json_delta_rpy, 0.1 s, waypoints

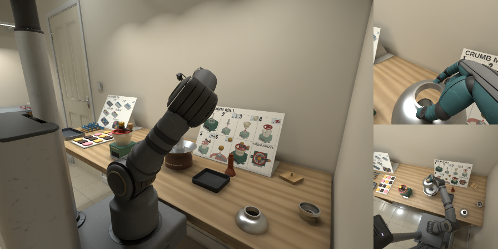R 458 147 1162, -15 68 -72, 98 21 0, 33, tips 13 7 105, 13 66 105, 5 38 53. Base. Camera -211 -391 1301, 77 58 -26, 60 -80 -1

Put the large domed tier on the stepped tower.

{"arm": {"position": {"x": -1.1, "y": 15.4, "z": -1.4}, "rotation": {"roll": 0.3, "pitch": -0.1, "yaw": -0.2}, "grip": 0.23, "thumb": {"thumb_x": 1.3, "thumb_y": 16.9, "thumb_z": -1.6}, "index": {"index_x": 1.8, "index_y": -16.1, "index_z": -2.9}, "middle": {"middle_x": 0.0, "middle_y": -1.0, "middle_z": 1.2}}}
